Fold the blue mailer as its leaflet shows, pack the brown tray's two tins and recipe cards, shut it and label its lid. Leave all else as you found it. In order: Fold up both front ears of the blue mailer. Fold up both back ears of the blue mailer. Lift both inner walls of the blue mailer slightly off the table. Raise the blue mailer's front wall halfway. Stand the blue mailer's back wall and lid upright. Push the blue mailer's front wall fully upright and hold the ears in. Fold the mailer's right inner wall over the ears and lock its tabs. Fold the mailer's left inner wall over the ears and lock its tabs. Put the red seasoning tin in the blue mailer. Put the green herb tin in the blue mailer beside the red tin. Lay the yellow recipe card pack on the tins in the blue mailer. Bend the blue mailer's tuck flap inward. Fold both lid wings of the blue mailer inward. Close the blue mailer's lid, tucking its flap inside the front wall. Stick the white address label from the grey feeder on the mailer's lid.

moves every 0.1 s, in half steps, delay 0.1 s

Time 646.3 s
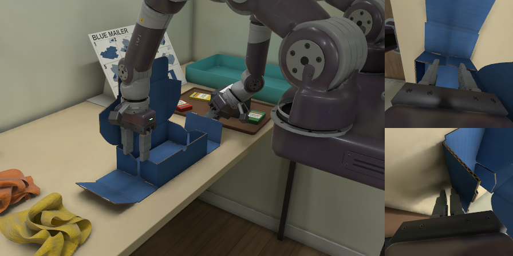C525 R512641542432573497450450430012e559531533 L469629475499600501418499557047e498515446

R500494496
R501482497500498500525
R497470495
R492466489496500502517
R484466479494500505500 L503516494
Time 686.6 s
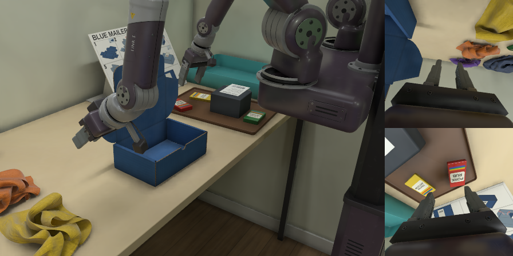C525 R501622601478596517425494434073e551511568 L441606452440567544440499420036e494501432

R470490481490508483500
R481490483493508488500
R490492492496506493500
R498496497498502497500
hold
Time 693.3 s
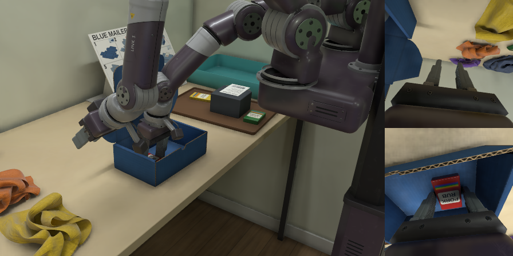C525 R477643490488599508441500419066e536544503 L441606452440567544440499420036e495501432

R505396504
R512400509502502499500
R532424530502514499500
R556454555502528499500
R577480575502538499500
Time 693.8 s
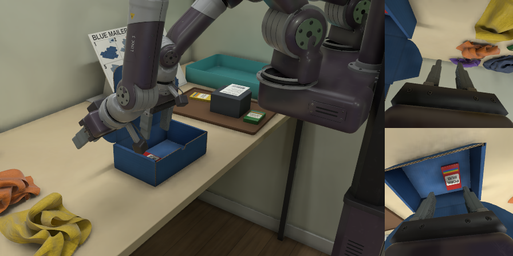C525 R481620494488599509436499423066e538521505 L441606452440567544440500420036e494501432

R587492585502542499500
R592498590503544498500
R592500590503544498500
R592500590503544498500
R595500590503544498497
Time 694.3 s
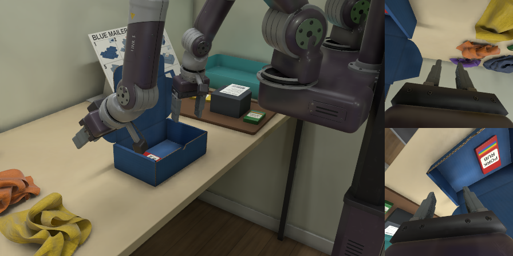C525 R504619517492599514412500453066e545505515 L441606452440567544440500420036e494501432

R595500590504544500500
R595500590504544500500
R594500589504544500500
R595500590503544498500
R595500590503544498500
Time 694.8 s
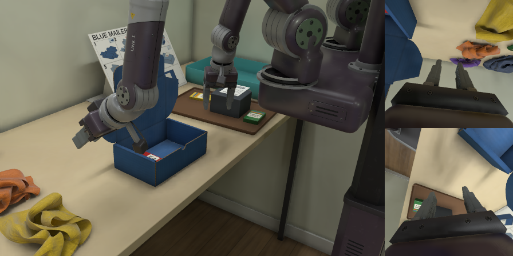C525 R528619540499598518400500492063e553499528 L441606452440567544440500420036e494501432

R593500591504544500500e540492560
R595500590504544500500
R594500589504544500500
R597500589504544500500
R591500583504542500500
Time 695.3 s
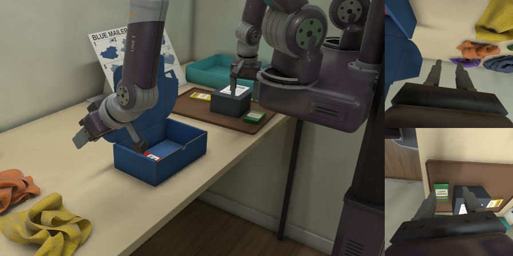C525 R552620564506598518405500532063e565497544 L441606452440567544440500420036e494501432

R558498552503526498500
R523498519
hold
hold
hold
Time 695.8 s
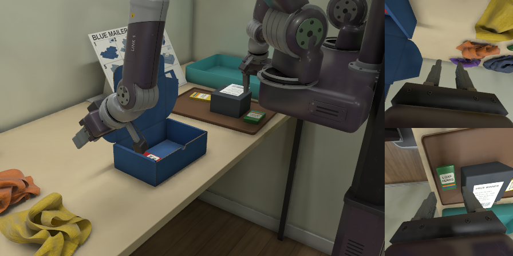C525 R562620572510598518411500546063e573497552 L441606452440567544440499420036e494501432

hold
R505498504
R503500505
hold
hold
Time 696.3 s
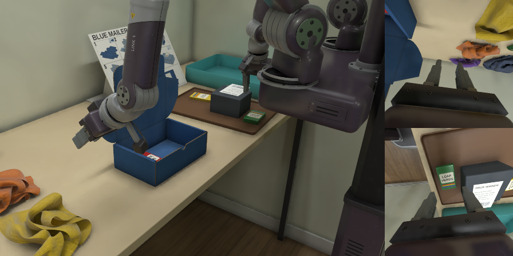C525 R562620573510598519411500546063e573497552 L441606452440567544440499420036e494501432

hold
R506506503504502500471
R509516504508504498460
R511528503508502498460
R508540502505502497487
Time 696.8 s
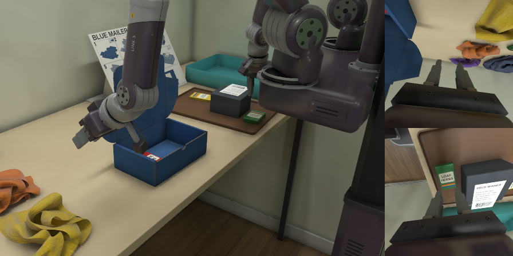C525 R563623574511597522412500547022e573500551 L441606452440567544440499420036e494501432

R506552503503502498500
R505560501
R504554500
R502542499
R502532499
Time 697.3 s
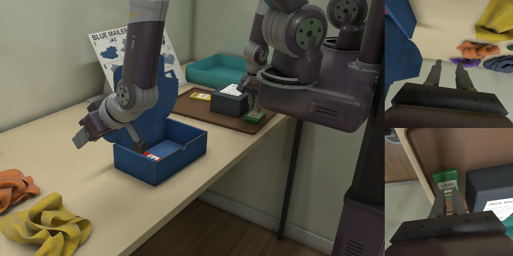C525 R564637574513596524412500548019e572513551 L441606452440567544440499420036e494501432

R502522499
R494510494
R489506486
R485506483
R484506484
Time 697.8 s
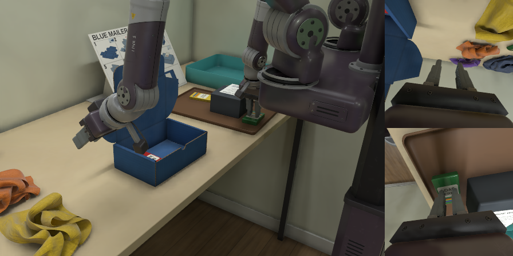C525 R562640572513596524412500548019e570518550 L441606452440567544440499420036e494501432

R481506483
R484504484
R491484489
R497462495499500503523e500462496 Le501500502
R496446493
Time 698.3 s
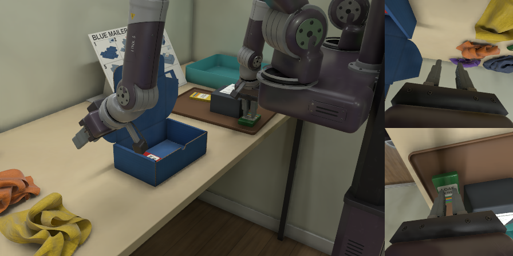C525 R558638568513596524412500548019e567517547 L441607452440567544440499420036e494501432

R495444487500500500540
R491446480500500500529
R484446481
R489464490
R498488497
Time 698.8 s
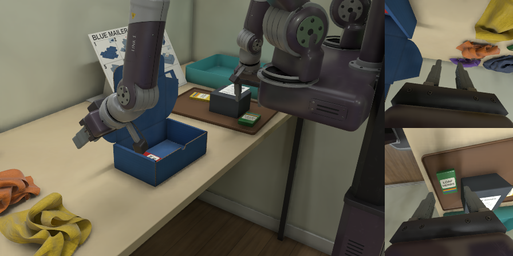C525 R555624564512596525412499548071e568503544 L441606452440567544440499420036e495501432

hold
hold
R500512496492498502500
R497528490487498505500
R499546494489500504500
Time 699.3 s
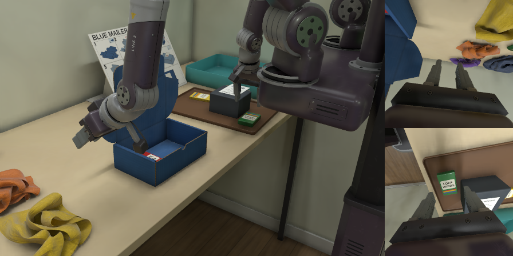C525 R555625563511597521412500547071e567503544 L441606452440567544440499420036e495501432

R501560497
R503562501
R504554500501500502500
R504542500
R502532499501500502477
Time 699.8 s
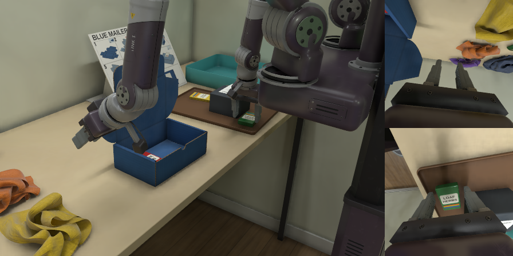C525 R554640563511598518412501547071e564516547 L441606452440567544440499420036e495501432

R502516499
R504504500
hold
R504500500
R504478500500500500504
R504452500
